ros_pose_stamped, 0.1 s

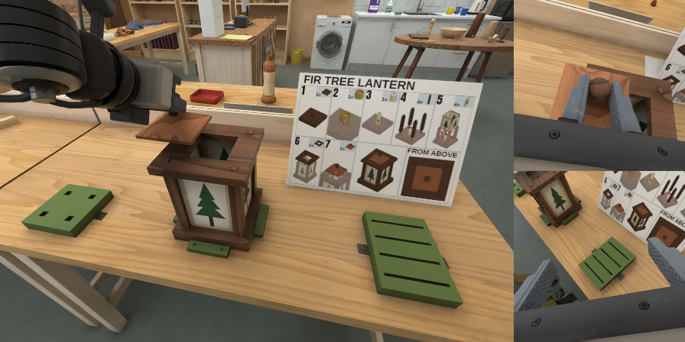R 329 -388 350, 51 64 -57, 78 -62 0, 110. L 479 192 282, 82 -7 -57, -9 -100 0, 25. Base. Camera 125 9 440, 77 8 -64, 10 -100 0
right_pose: {position: {x: 0.3293, y: -0.3879, z: 0.3496}, orientation: {x: -0.798, y: -0.387, z: -0.417, w: 0.199}}
right_gripper: {position: 0.1100}
left_pose: {position: {x: 0.4794, y: 0.1919, z: 0.2819}, orientation: {x: 0.886, y: -0.041, z: 0.462, w: 0.020}}
left_gripper: {position: 0.0247}
base: {forward: 0.0000, left: 0.0000, turn_left: 0.000}

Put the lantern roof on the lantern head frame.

right_pose: {position: {x: 0.3292, y: -0.3880, z: 0.3497}, orientation: {x: -0.798, y: -0.387, z: -0.417, w: 0.199}}
left_pose: {position: {x: 0.4786, y: 0.1845, z: 0.2822}, orientation: {x: 0.885, y: -0.042, z: 0.462, w: 0.020}}
left_gripper: {position: 0.0000}
base: {forward: -0.0001, left: 0.0000, turn_left: 0.000}
